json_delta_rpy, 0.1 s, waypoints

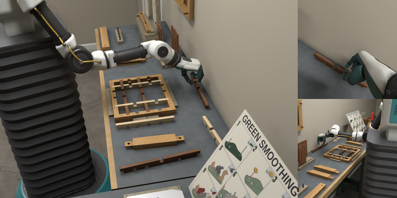R 586 -380 51, 23 -8 -97, 93 -28 24, 10, tips 15 29 124, 15 64 125, 6 43 74, -10 40 66, -22 39 59. Base. Camera -85 -1451 797, 33 77 -55, 91 -42 -5

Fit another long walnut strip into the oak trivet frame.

{"arm": {"position": {"x": -0.2, "y": -0.2, "z": -2.0}, "rotation": {"roll": 0.2, "pitch": -0.1, "yaw": -0.1}, "grip": 0.09, "thumb": {"thumb_x": 0.2, "thumb_y": 0.6, "thumb_z": 0.0}, "index": {"index_x": -0.1, "index_y": -0.2, "index_z": -0.1}, "middle": {"middle_x": -0.2, "middle_y": 0.4, "middle_z": -0.3}, "ring": {"ring_x": -0.1, "ring_y": 0.7, "ring_z": -0.6}, "little": {"little_x": 0.2, "little_y": 0.0, "little_z": 0.0}}, "base": {"forward": -0.2, "left": -0.6, "turn_left": 0.0}}
